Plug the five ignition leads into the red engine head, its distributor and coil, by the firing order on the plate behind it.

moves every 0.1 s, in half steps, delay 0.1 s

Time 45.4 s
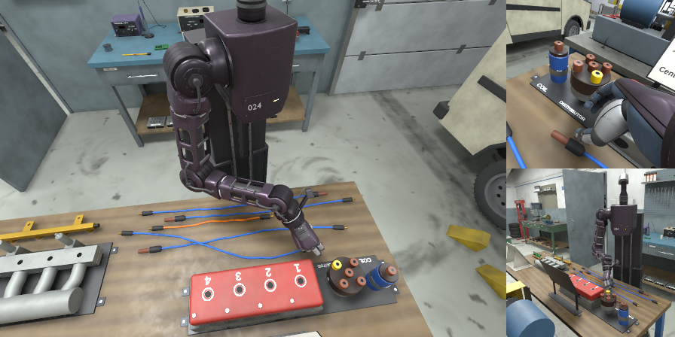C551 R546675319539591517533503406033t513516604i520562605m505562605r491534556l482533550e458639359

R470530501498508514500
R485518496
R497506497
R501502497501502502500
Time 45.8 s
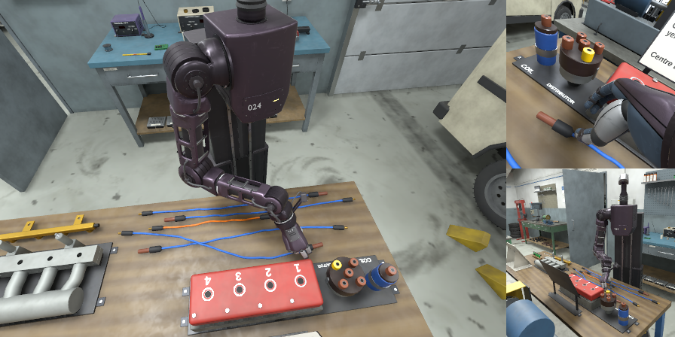C551 R540680319532594514529504404033t513516604i520562605m505561605r491534556l482533550e456639363

Rm500502500
hold
R504500498
R510520502m499503501e501498488
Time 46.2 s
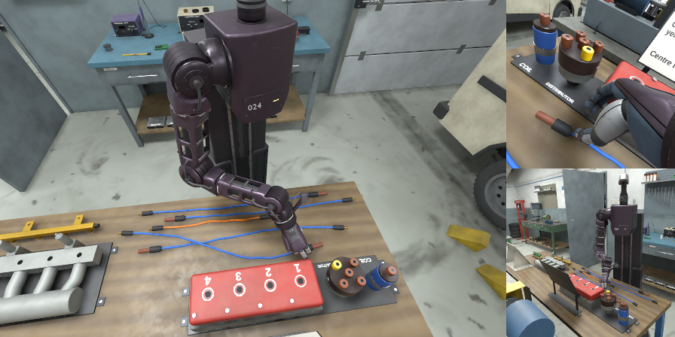C551 R539681319532594514528505404033t513516604i520562605m505561605r491534556l482533550e457639363

R518546505e508498483
R525564506501500497500e521502493
R528570509t500504500i500497500m500496500e531504506
R522568505t500505500i500495500m500495500e534504507
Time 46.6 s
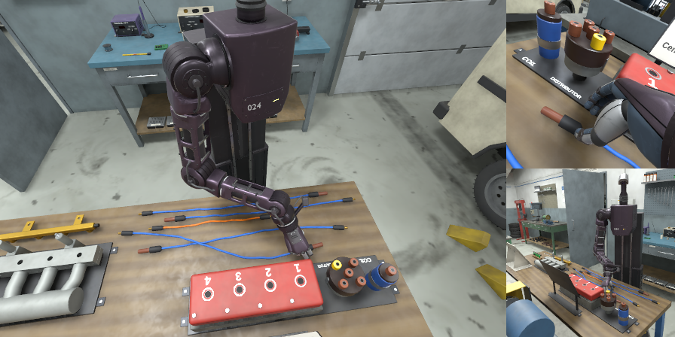C551 R543689321533594513528504404032t513516604i520562605m505559605r491534556l482533550e459639362

R522554501t500505500e531502501
R514530502t500504500i500495500m500494500e518500501
Rt500499500i500495500m500495500
Ri500495500m500502501
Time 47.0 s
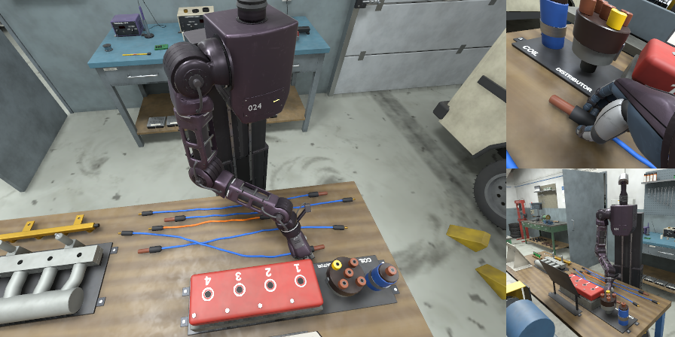C551 R546698320533593513528504404021t513521605i520556605m505553604r491534556l482533550e464640363

R501508506i500495500
Ri500495500
Rt500504499i500499499
Rt501511498i499496498m500498501r500500499l500500499
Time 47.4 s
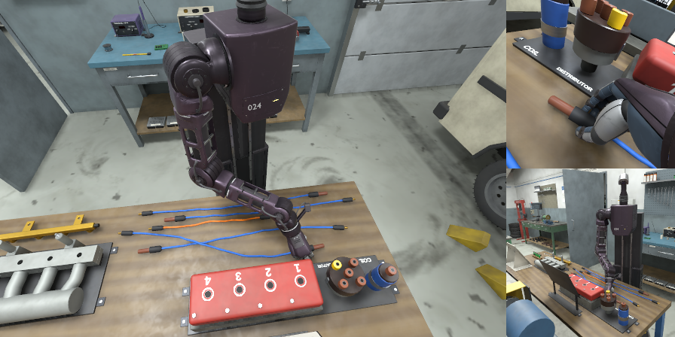C551 R546698321533593513528504404021t513519605i520552606m505553603r491534556l482533550e464640363

Rt501518495i499493497m500495499r500500497l500500498
Rt502519495i499490497m500493499l501500498
Ri499489496m500493498l501500498
Ri498489496r500500498l501500498
